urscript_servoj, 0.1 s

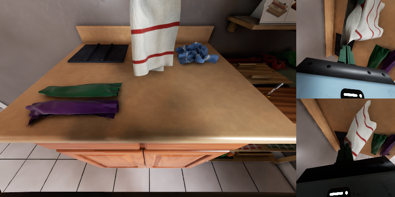R joints 154 18 -69 69 94 -90 -39, 609 -50 1177, 48 38 -79, -86 0 -51, 2. L joints 159 13 -75 68 82 -102 141, 609 71 1184, 59 0 -81, -81 5 -59, 2. Torso joints 259. Base. Head 0 49. Camera 236 0 1156, 66 0 -75, 0 -100 0
servoj([2.6891, 0.3221, -1.2076, 1.2127, 1.6474, -1.5791, -0.6742]) # right
rq_move(249) # right
servoj([2.7830, 0.2198, -1.3081, 1.1836, 1.4295, -1.7875, 2.4590]) # left
rq_move(251) # left
set_torso([0.259])
set_base([0.000, 0.000, 0.0000])
set_head([0.0007, 0.8484])

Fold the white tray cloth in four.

rq_move(244) # right
rq_move(255) # left
set_head([0.0027, 0.8480])
